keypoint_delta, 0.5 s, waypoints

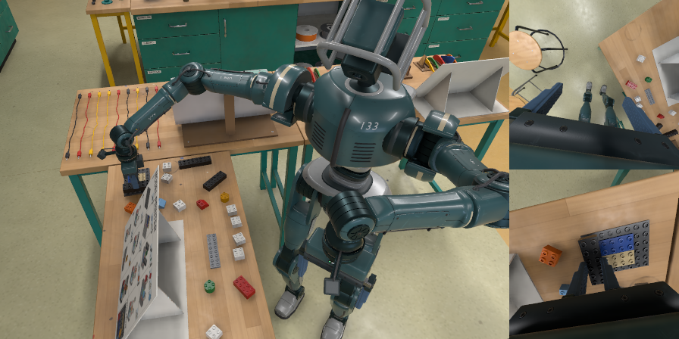R -416 996 971, 1 100 0, -24 1 97, 25. L 153 673 384, 0 100 0, -84 0 55, 110. Base. Camera 1044, 1 69 72, 100 -1 0

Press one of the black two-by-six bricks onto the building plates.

R498505499495500524507499476 L500500500 B500500500
